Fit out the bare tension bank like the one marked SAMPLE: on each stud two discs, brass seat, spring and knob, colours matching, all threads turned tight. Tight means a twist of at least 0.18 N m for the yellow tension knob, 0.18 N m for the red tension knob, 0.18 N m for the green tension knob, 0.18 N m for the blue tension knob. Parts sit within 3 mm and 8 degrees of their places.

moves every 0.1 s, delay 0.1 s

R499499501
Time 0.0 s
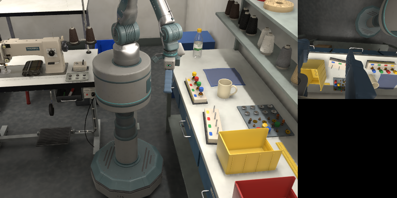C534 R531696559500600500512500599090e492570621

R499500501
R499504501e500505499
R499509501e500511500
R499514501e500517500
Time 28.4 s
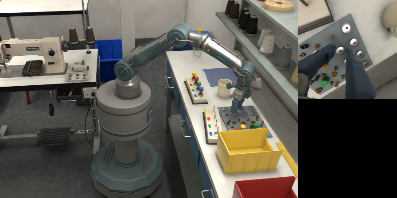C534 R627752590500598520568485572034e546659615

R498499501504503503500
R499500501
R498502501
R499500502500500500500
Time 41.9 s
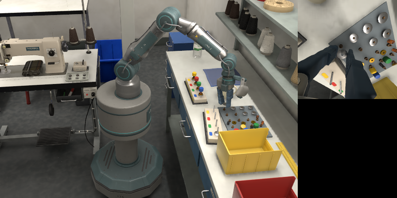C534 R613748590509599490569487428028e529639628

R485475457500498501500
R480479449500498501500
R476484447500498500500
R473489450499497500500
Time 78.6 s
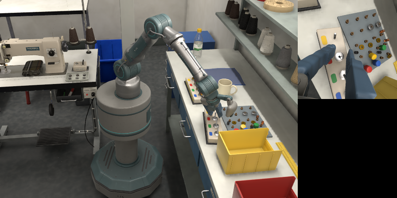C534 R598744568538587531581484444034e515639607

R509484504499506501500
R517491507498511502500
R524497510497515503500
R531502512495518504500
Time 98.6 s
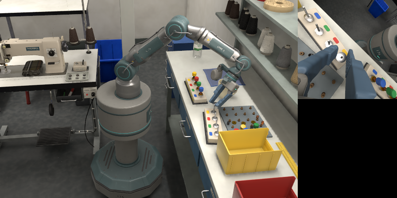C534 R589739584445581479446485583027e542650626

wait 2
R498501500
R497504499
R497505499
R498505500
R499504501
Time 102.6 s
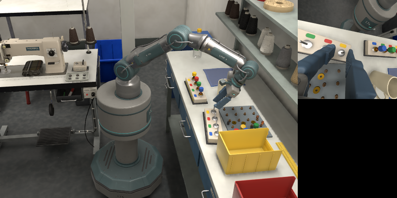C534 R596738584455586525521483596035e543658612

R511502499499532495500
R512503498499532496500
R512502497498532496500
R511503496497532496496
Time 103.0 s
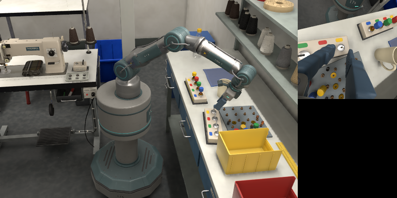C534 R601739583476588540562482577035e539657607

R511503496497532496500
R512502496497531496500
R512503495496532497500
R512503495496532497500
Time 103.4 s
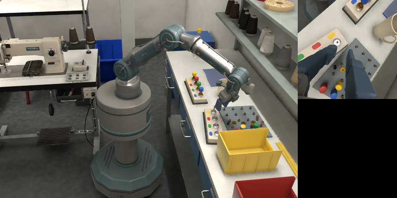C534 R606741580499591542589481541031e533652606

R511503494496532497500
R511503493495532498500
R511503492495532499500
R511503493495532499500
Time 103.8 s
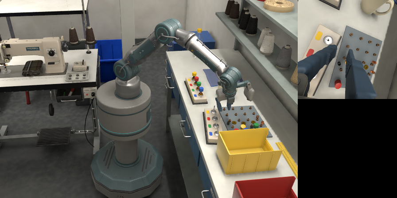C534 R611743577519593532598480498031e528646609

R510503492495532500500
R509503492495532500496
R509504491496532501500
R509503492496532501500
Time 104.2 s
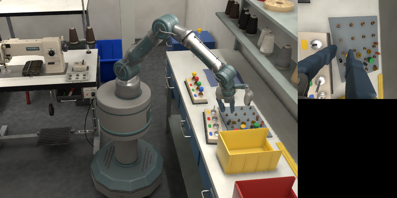C534 R616745573530594515587480454030e526643613

R509503492496531502500
R507503492496531502500
R507504492497530502500
R506504492497529503500
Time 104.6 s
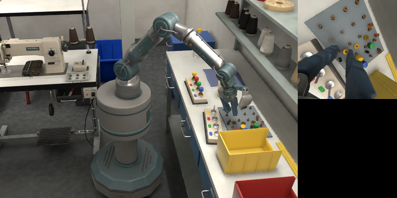C534 R619747570530595497559479422027e528642616

R506504493497528503500
R505504493497526503500
R504504495498523502500
R503504496499519502500
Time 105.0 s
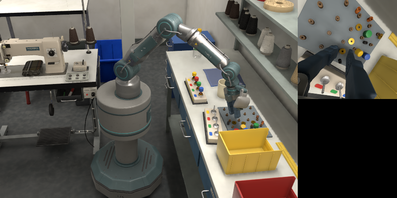C534 R622750567522596484528478406027e532645618

R502504497499513501500
R501503498499508501500
R500503500500505501500
R500502501
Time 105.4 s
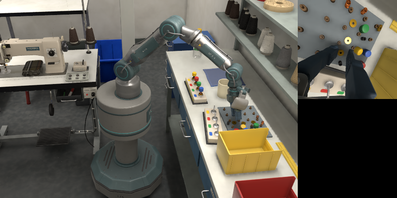C534 R623752566518597481514478403027e535647617

R499501500500501500500
hold
hold
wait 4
R499501501
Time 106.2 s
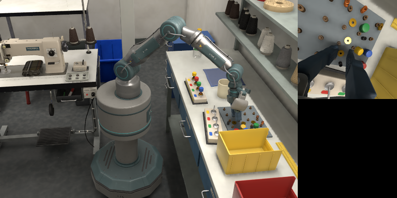C534 R623752565517597481513478403027e536648617

R499503500
R499506500
R500507501
R499509501
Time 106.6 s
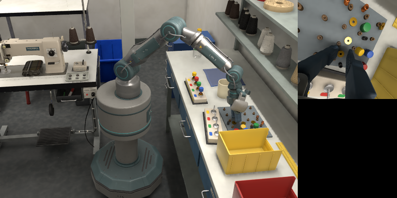C534 R623755565517597481513478403027e536649617

R499509501
R499507501
R499504501
R499503502
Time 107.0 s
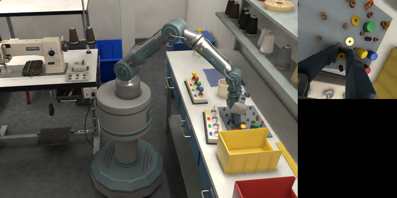C534 R623759565517597481513478403027e537650616

R499504502500500500497
R499505503
R499507502
R499506501499500500495
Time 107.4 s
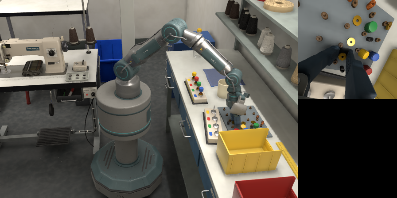C534 R622759566517597481513479403023e538650616

hold
R500505499500501500493
R500505499500501500500
hold
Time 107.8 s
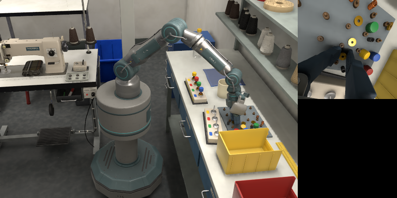C534 R622759566517597481514479403019e538650616

hold
R500505499500501499503
hold
R500505499500499500500
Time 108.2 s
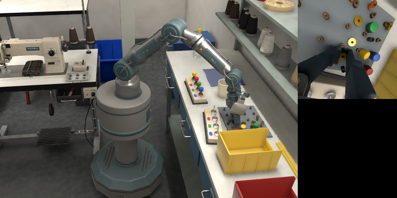C534 R622759566518597481513479403018e538650616

R500505499500495500500
R500505499500494500500
R500505499500496499500
R500505499499498499492
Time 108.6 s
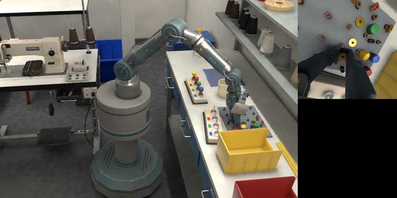C534 R623759566518597482519479404022e538650616

hold
hold
hold
hold
hold
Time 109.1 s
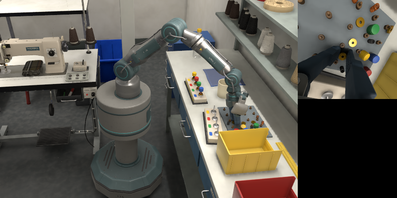C534 R623759566518597482520478404021e538650616

R500505499500500500495
hold
R500505499500500499500
hold
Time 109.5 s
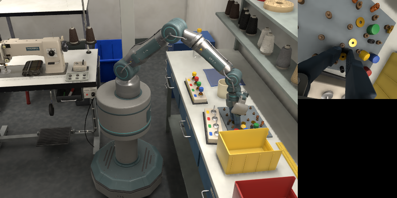C534 R623759566518597482520478404018e538650616

hold
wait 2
R500503499
R500501499
R499498499
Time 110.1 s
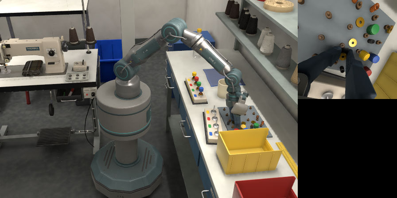C534 R623759566519597482520478404018e538650616

R499494500
R498485500500499500500
R495476499500497500500
R488474496500493500500
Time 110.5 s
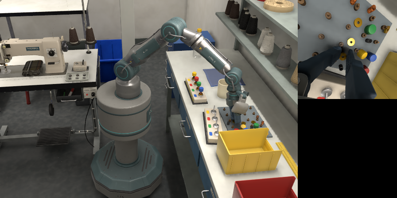C534 R622754566519597482522478405018e535648617

R481475493500488500500
R474476490500483500500
R467477487500479500500
R464479485500476500500
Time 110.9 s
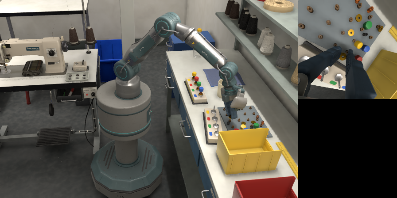C534 R612745561523596487543478412018e525641616

R463481485500476500500
R467486486500479500500
R472491489500483500500
R480496492500487501500
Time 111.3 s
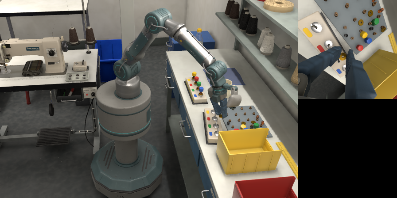C534 R599739555527596495567477429018e516636614

R487499495499492501500
R493502498499496500500
R496502500500498500500
R497501500
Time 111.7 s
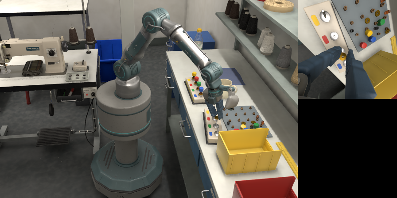C534 R595740553527596496573477435018e514636613

R499500500
hold
hold
hold
hold
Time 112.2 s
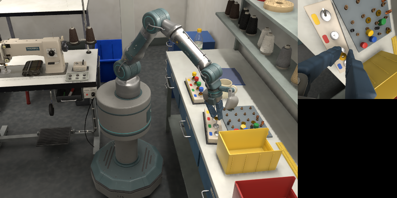C534 R595740553526596497573478435018e515636613

R499499501
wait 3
R501500501
R502502500
R502504500
R500504500
hold
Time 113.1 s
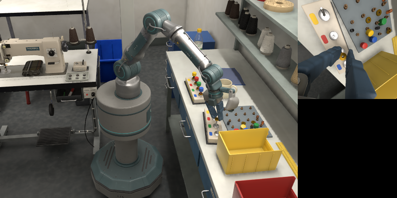C534 R596742553526596497573478435018e516637612

R499499501
hold
hold
R499502501
R499506501
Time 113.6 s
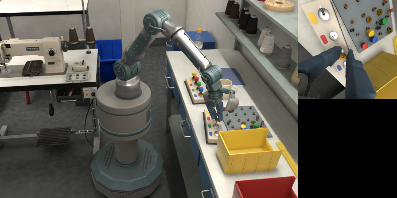C534 R596743553526596497573478435018e516637612

R499512501
R499515501
R500513501
R500509501500500500510
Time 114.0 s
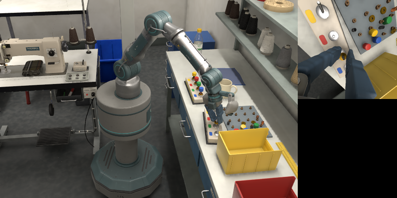C534 R596748553526596497573478435018e518639610

R499503501500500500509
R499500501
hold
hold
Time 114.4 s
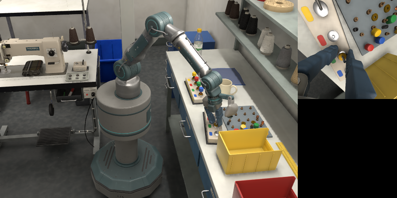C534 R596750553526596497573478435027e518639610

R500498501
R501498500
hold
hold
hold
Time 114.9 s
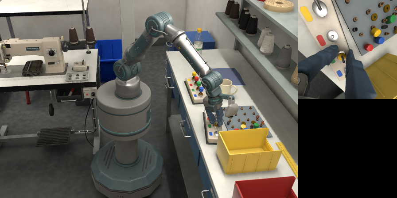C534 R596750552526596497573478435027e518639609

R499493501
R499487501
R499480501
R500476501499499500500
R504478503500496500500
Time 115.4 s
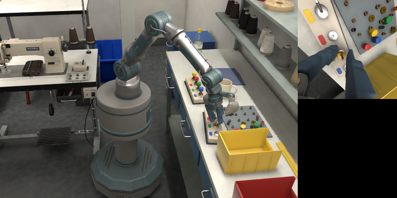C534 R596745552526596497573478435027e516637611

R509484507500492500500
R517492511500487500500
R523497514500482500500
R530503517501476500500
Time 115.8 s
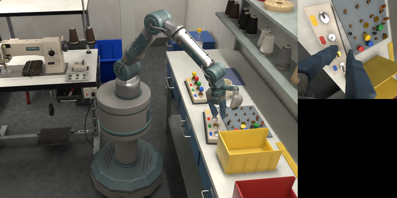C534 R602739555526596500582478447027e519639612

R535507518501472500500
R539510519500470500500
R539511519500470500500
R537511518500471499500
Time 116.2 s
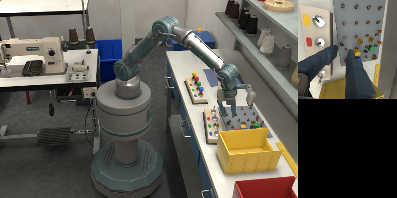C534 R617743563523597511596479483027e531649608

R534511516500473499500
R528509513500478499500
R521508510501483499500
R514506507501489499500
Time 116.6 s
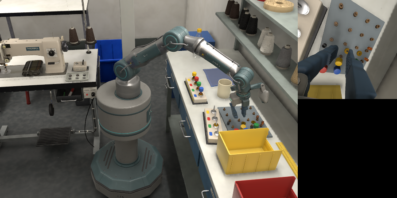C534 R630748569518597518596479519027e542660606

R508505505500493499500
R504503503
R502502502500499499500
hold
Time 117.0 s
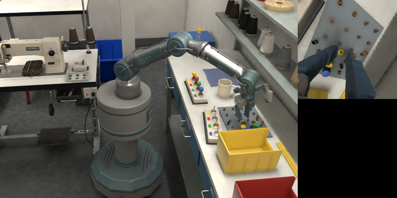C534 R634750570517596520594478528027e545664606

R500500501
R499499501
hold
hold
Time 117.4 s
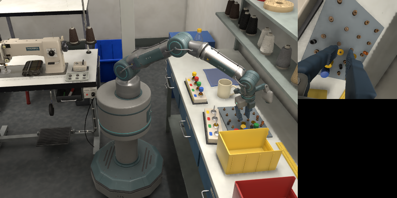C534 R634751570517596521593477528027e545664606

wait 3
R499501502
R499503502
R499507502
R499510501
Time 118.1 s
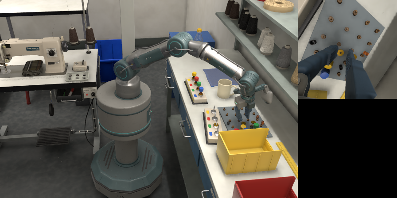C534 R634752571517596521593477528027e545664605

R499512501
R499512501
R499509501
R499506501
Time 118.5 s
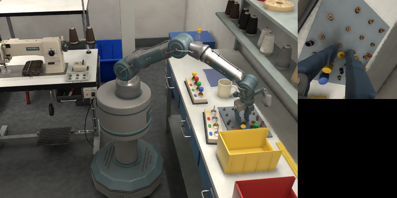C534 R634758571517596521593477528027e546666605

R498504501
R498504501500499500496
R498505501
R498507500500500500493
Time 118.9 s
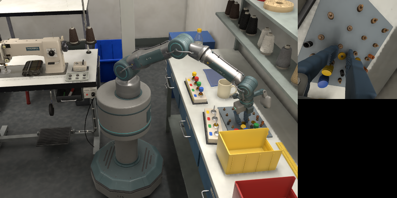C534 R634759571517596521593478528026e546666605

R500506501
R500505501500500500493
hold
hold
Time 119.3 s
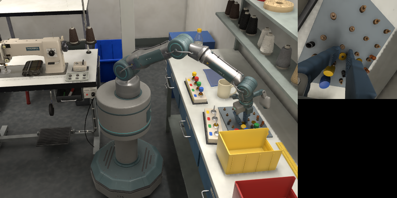C534 R633759570517597520593478529019e546666604

R501505502500501500503
R501505503500500500500
R500505503501496500500
R499505503501491500500
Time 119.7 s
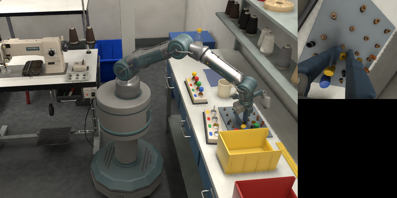C534 R633759570517597520593478529022e546667604

R499505503501488500500
R499505503500488500496
R499505503501492499500
R500505503501497499492
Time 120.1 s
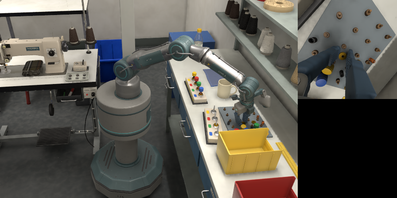C534 R633759570513597522588478543021e547668604

R500505503501499500500
hold
hold
R500503503
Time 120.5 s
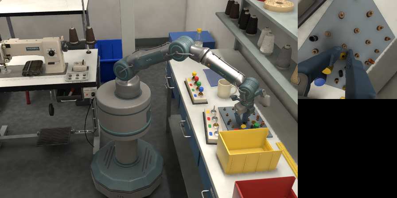C534 R633759570514596523587477544018e547669604

R500501503
R500498503
R499494503
R497486502500500500500
R495478499
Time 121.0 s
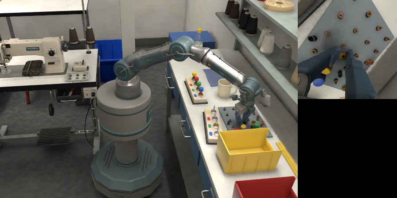C534 R633758571513596523587478544018e547667604

R488474495500502500500
R480474491500503500500
R469475483500504500500
R460476475500505501500
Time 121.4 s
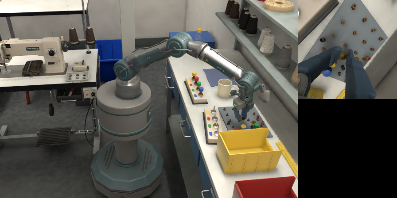C534 R627748568514596523588477541018e540660604

R454479469500505501500
R452482466500504501500
R453485465500504500500
R456489467500504500500
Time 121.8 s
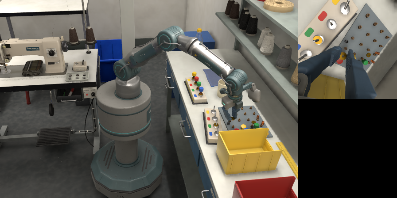C534 R608740554515596522591477535018e528652599

R463493472499503501500
R472497478499502501500
R481501486
R488503492500501500500
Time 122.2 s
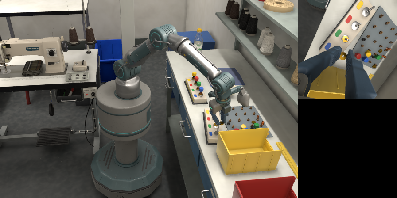C534 R595739542516596521592478531018e522650596

R494502496
R497502499
R498501500
hold
